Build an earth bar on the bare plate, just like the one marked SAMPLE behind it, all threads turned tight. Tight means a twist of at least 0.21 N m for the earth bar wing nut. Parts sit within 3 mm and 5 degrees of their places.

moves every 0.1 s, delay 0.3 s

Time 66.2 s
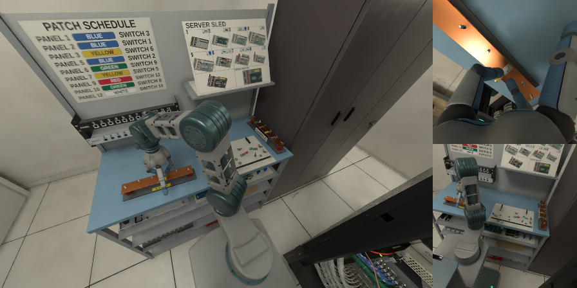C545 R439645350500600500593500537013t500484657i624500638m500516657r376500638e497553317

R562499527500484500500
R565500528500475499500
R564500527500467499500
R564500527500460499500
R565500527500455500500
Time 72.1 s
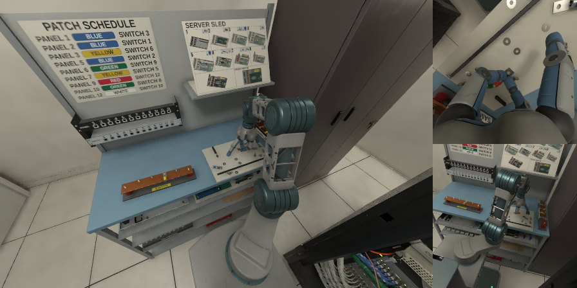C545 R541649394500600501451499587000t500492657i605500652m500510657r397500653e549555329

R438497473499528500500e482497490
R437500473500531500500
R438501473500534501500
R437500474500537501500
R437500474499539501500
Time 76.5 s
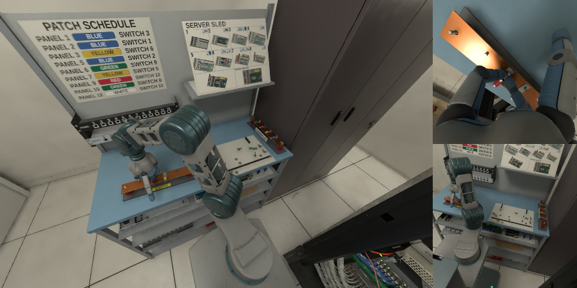C545 R424651344500600500593500536009t500486657i618500643m500514657r381500643e484557318

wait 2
R500498500
R500494500
R500488500
R501481500
R507478502
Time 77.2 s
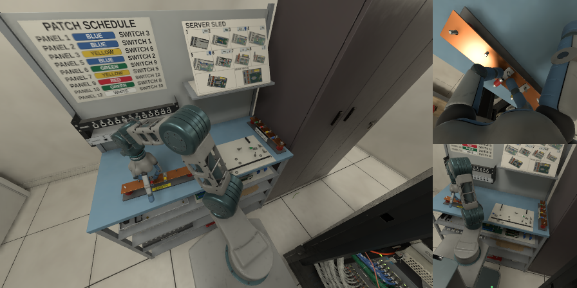C545 R424651344500600500593500536014t500483657i624500638m500516658r376500638e485557318

R518479506
R536485511500496500500
R554493517500490500500
R565498520500481500500
R568500521500471499500
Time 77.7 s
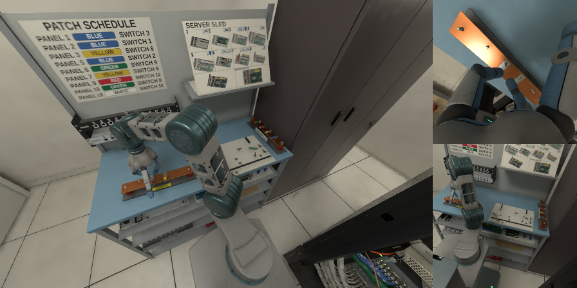C545 R428642345500600500593500536014t500483657i624500638m500516658r376500638e490554316

R568500521500463499500e551497500
R567500521500459499500
R568500521500458500500
R567500520499459500500
R567500521500466499500
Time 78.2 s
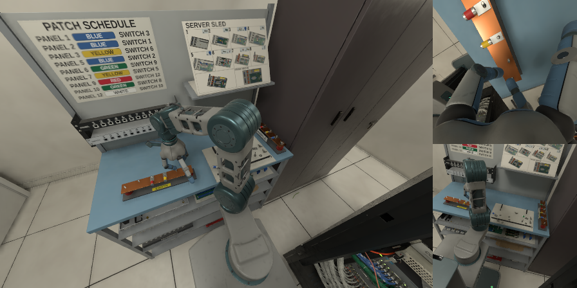C545 R460640355500600500570500571014t500483657i624500638m500516658r376500638e516551316

R567500521500476499500
R555505517500486499500
R535513511500494499500
R516514505
R505508502
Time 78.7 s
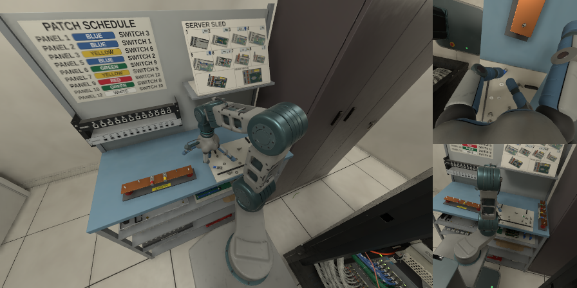C545 R496640367499600500513500599014t500483657i624500638m500516658r376500638e537551312

hold
R500500500
hold
hold
hold
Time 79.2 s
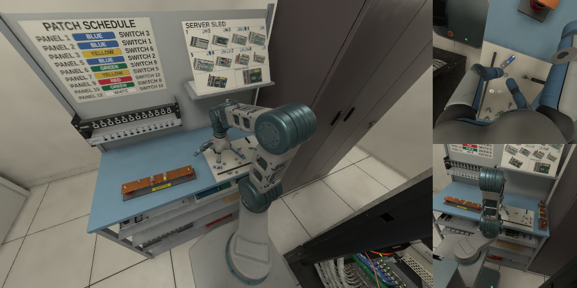C545 R506645370500600500507500600014t500483657i624500638m500516658r376500638e540551312

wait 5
R499518502
R499534504
R499537503
R500530500
R500522499
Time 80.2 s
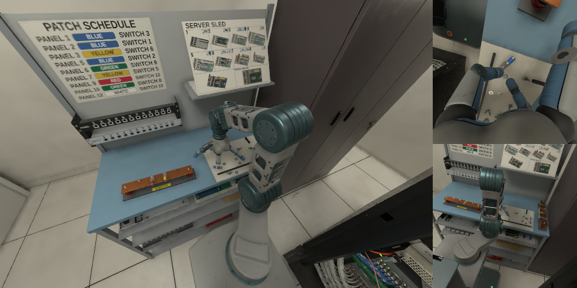C545 R506650370500600500508500600014t500483657i624500638m500516658r376500638e539551314

R500515500
R500510500
R500506500
hold
hold
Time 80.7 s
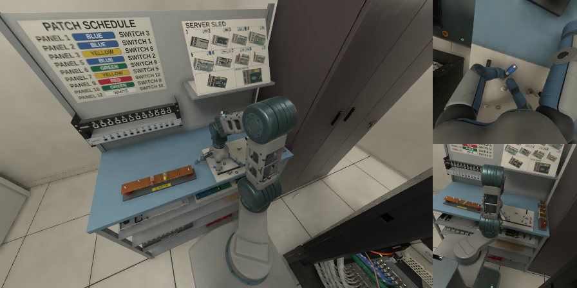C545 R506663371500600500508500600014t500483657i624500638m500516658r376500638e534552322

hold
hold
hold
hold
hold
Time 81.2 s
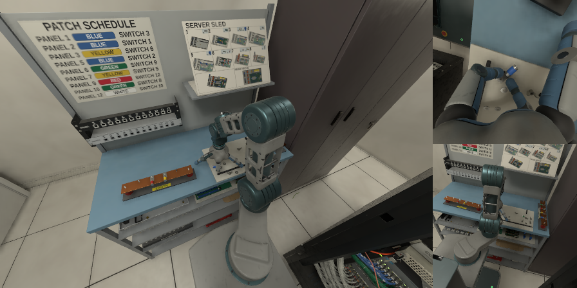C545 R506663371500600500508500600014t500483657i624500638m500516657r376500638e534552323

Rt500505500m500495500
hold
Rt500505500
Rt500505500m500494500
Rt500505500m500494500
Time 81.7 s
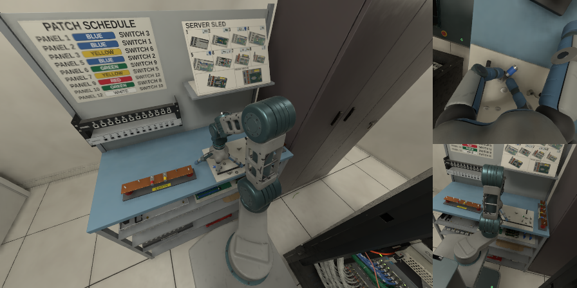C545 R506663371500600500508500600011t500485658i624500638m500515658r376500638e534552323

Rt500505500
Rt500502499m500496498
Rt500506497i497500503m500490495r503500503
Rt500506497i493500506m500490495r507500506
hold
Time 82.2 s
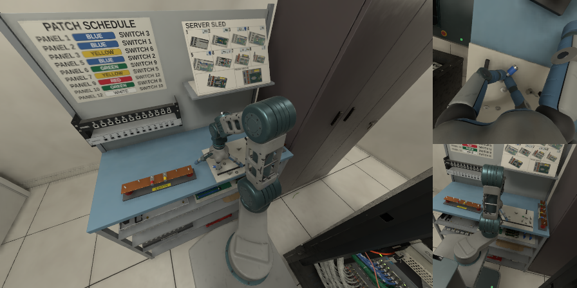C545 R506663371500600501508499600000t500492658i624500638m500510658r376500638e534552322

Ri493500505r507500506
Ri493500505r507500505
Ri493500505r507500505
R500501499i493500505r506500504
R500499499i493500505r507500505
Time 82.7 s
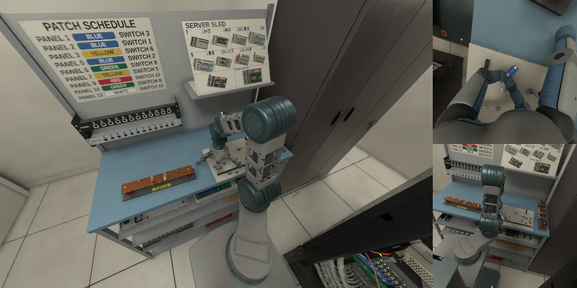C545 R506663371500600501507499600000t500492658i616500645m500509658r383500644e534552322

R500490499i493500504r507500504
R500477500m500491495
R496465499500490500500t500504498i498500501m500493497r501500500
R486457496500471500500i503500499r498500499
R473458492500455500500i504500498m500493496r497500498
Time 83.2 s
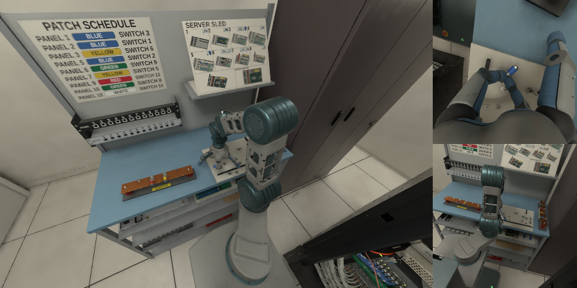C545 R506660370500600500507500600000t500492658i606500651m500509658r393500651e534552321

R459469488499447499500t500505497m500492495
R449483486499444499500t500506497i503500498m500491495r501500500
R445493484500442500500i500500499m500490495r502500501
R445498483500442500500i498500501r504500502
R445499483500443500500i497500502r504500502
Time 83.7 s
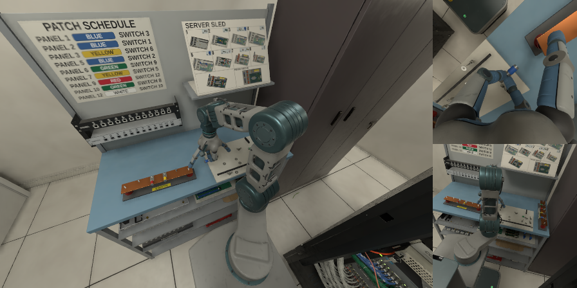C545 R490641366500600500435500576000t500492658i609500650m500509658r392500650e534551315

R445500484500445500500i495500503r503500502
R447500484500448501500
R456502487500459501500
R471505492500478500500
R485505496
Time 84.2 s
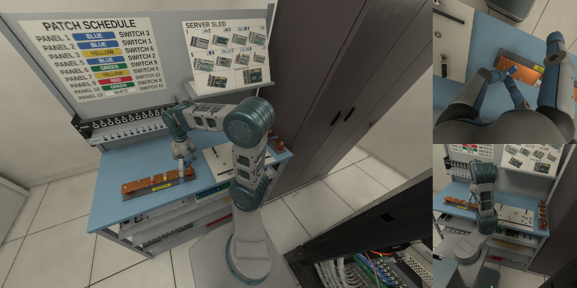C545 R463640358500600500400501492000t500492658i606500652m500509658r396500652e522552320

Ri498500501r501500501
R500501500500501501500
R501500500
hold
hold
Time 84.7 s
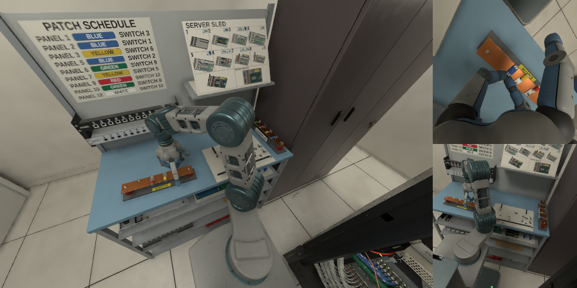C545 R452642355500600500407500464000t500492658i603500653m500509658r397500653e512554322

hold
hold
R500507500
R501514501500501500500
R501514501
R500509500
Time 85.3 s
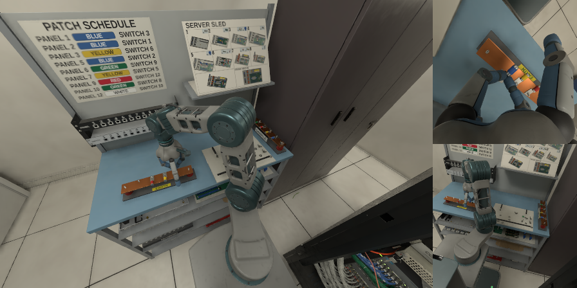C545 R452642355500600500406500465000t500492658i602500654m500509658r397500654e512554322

R500508499
R500508500e500503504
R500508500
R501507500
R500506500
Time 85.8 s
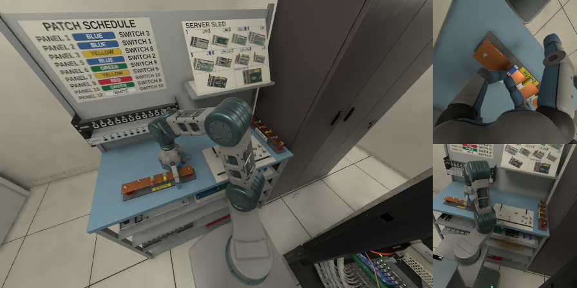C545 R453649355500600500406500466000t500492658i602500654m500509658r397500654e511555323

R500504500
R500502500
hold
hold
Rt500505497i502500499m500492495r498500499
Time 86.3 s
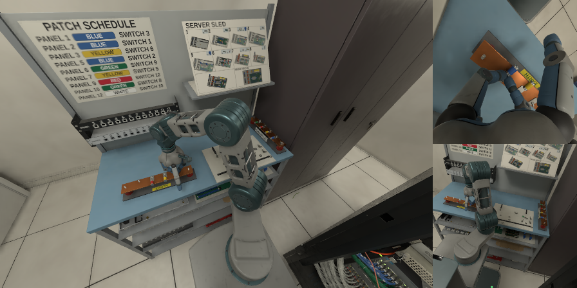C545 R452651355500600500406500466000t500492658i602500654m500509658r397500654e510555324

Rt500500498i511500494m500498497r490500494
Rt500494499i514500491m500505499r482500487
Rt500492500i518500487m500507500r482500487
Rt500492501i513500489m500508501
Rt500496501i509500492r493500494
Rt500499500m500502500
hold
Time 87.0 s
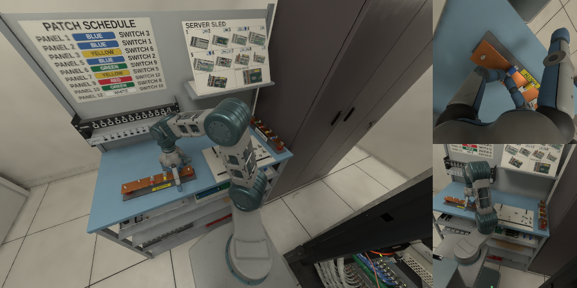C545 R452652355500600500406500466005t500487657i615500646m500512657r383500644e510555324

Rr499500499
hold
R500498500
R500494500
R500488500
R500481500
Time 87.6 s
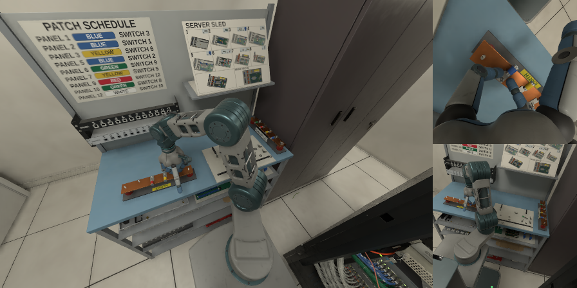C545 R452652355500600500406500466014t500484657i624500638m500516658r376500639e510555324

R506477503
R516479506
R532485512500501500500
R549493518500502500500
R560499522500503500500
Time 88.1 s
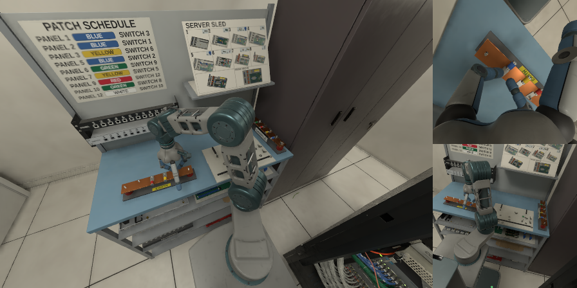C545 R454643356500600500406500466014t500484657i624500638m500516658r376500638e515554322

R563500523500505500500
R563500523500506499500
R563500524500506499500
R562501523500505499500
R561501523500504500500
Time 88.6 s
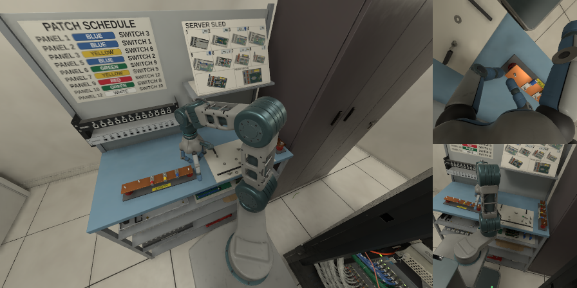C545 R479640365499600500405499470014t500484657i624500638m500516658r376500638e530552319

R550505518500503499500
R532513511
R514514505
hold
R500501500500500500500
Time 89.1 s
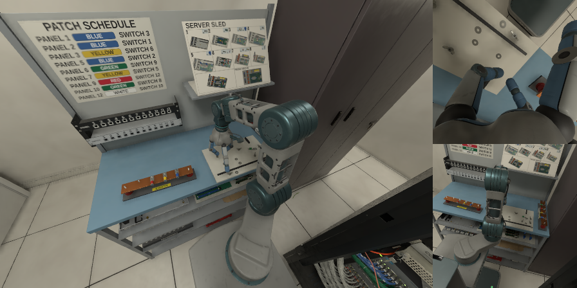C545 R512642377500600500402500478014t500484657i624500638m500516658r376500638e543552317

R499500500
hold
hold
hold
hold
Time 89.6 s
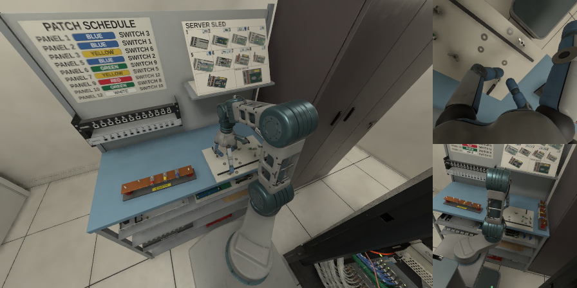C545 R514645378500600500402500478014t500484657i624500638m500516658r376500638e544552318

R500517500
R501533500500499500500
R502536500
R501530500
R500522500
R500515500
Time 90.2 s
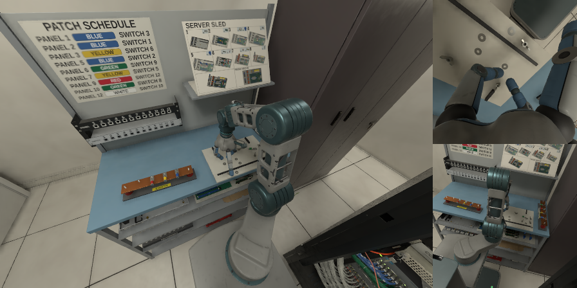C545 R514656378500600499403500477014t500484657i624500638m500516658r376500638e542553323

R500509500
R500506499
hold
R500501500
hold
